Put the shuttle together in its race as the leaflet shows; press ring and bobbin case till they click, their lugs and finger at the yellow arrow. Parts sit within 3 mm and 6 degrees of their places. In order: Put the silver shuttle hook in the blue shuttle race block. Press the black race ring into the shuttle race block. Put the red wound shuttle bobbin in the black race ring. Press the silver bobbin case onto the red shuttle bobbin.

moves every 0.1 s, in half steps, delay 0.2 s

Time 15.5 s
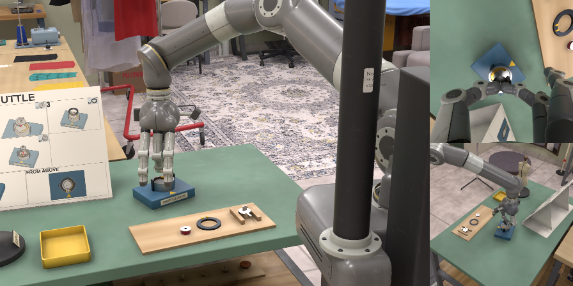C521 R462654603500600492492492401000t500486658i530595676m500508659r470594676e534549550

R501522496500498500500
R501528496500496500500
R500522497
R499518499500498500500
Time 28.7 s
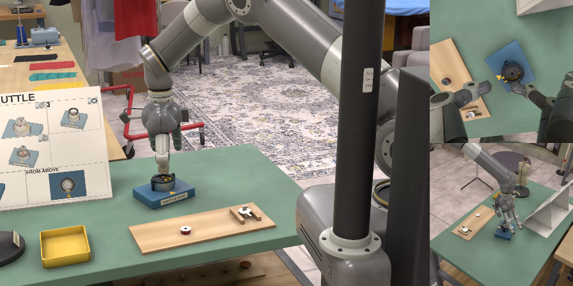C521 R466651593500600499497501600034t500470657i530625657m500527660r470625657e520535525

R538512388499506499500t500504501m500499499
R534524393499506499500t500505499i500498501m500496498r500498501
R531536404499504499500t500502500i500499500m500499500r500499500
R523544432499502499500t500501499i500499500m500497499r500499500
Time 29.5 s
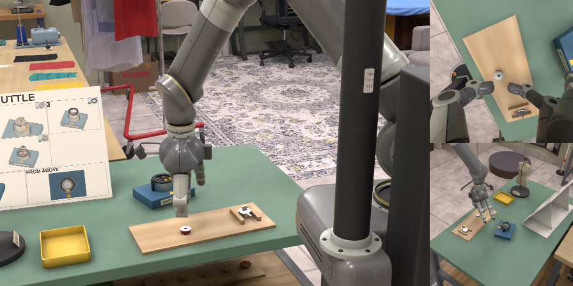C521 R479660552500600500504500600024t500474657i530623658m500522659r470624657e526518505

hold
hold
R501514499500508500500
R501528499501516499500
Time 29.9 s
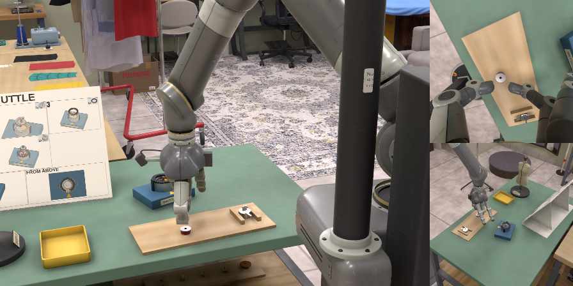C521 R479663551500600500504500600026t500474658i530625657m500523660r470625657e525519506

R500532500501514499500e476518499
R500528500500508500500e480516500
R503520500
R501512501
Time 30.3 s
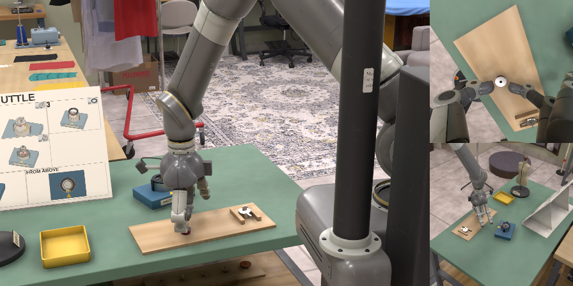C521 R479669551500600500513500599026t500474658i530625657m500523660r470625657e522522506

R500506500
hold
hold
Rt500505500m500496500
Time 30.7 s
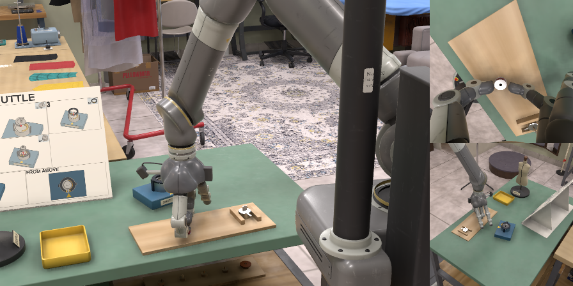C521 R479671551500600500514500599026t500474658i530625657m500523660r470625657e520524506

Rt500506500m500495500
R500500500500502500500m500495500
Rt500504500m500495500
Rt500498500m500499500
Rt500500499i500499501m500496498r500499501
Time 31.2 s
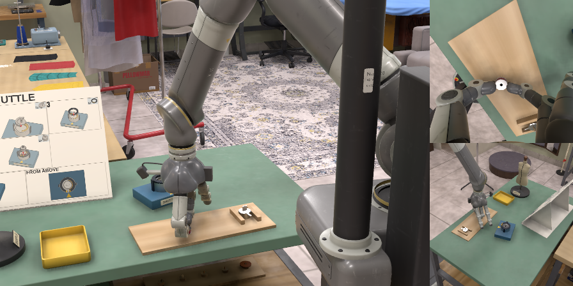C521 R479671551500600500514500599017t500479658i530625657m500519660r470625657e520524506

Rt500503497i500495504m500493496r500495504
Rt500506497i500491508m500489495r500492506
R501498501r500493506
R501490501i500492506r500492506
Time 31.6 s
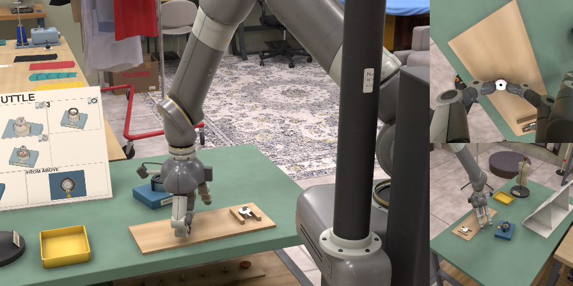C521 R479671551500600500515500599017t500478658i530623658m500518660r470623658e520524506

R500480500i500492506m500490495r500492506
R500468500t500507496i500492506r500492506
R500462500i500492505r500492505
R501470499i500495503r500492505
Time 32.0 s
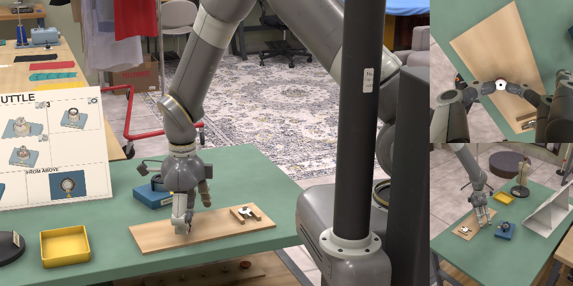C521 R479669551500600500515500599016t500478658i530613666m500518660r470613666e521523506

R500484500
Ri500496502r500494503
hold
Ri500495502r500496502
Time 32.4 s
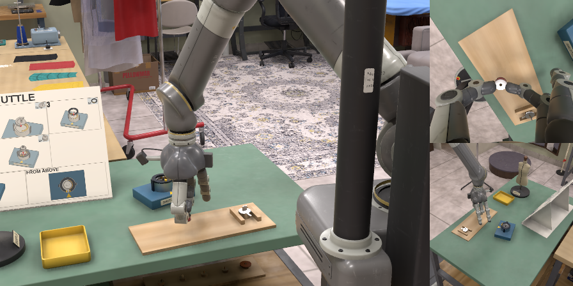C521 R479663551500600500515500599017t500478658i530606671m500518660r470604672e524519503

Ri500496502r500496502
R500496503i500496502r500496502
R497486517500502500500i500495502
R493472535500506500500
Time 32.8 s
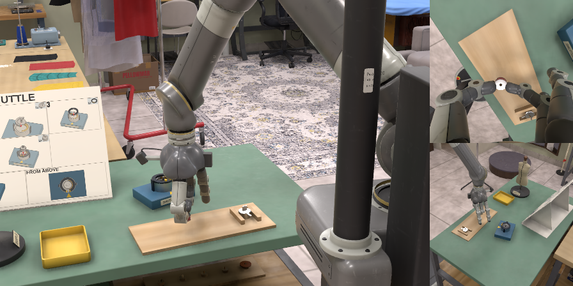C521 R479663551500600500515500599017t500478658i530600674m500518660r470599675e524520503

R487456561501512501500i500497501r500498501
R480446582501514501500
R474450596500514500500
R469462602500512500500
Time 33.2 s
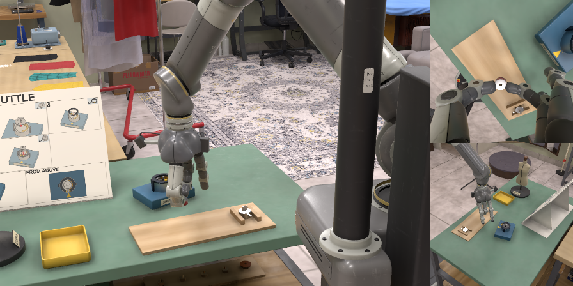C521 R477655561500600501521499598017t500478658i530595676m500518660r470596676e525519505

R465478603499508501500
R462490603499504501500
R459502603499504501500
R460512593499504501500
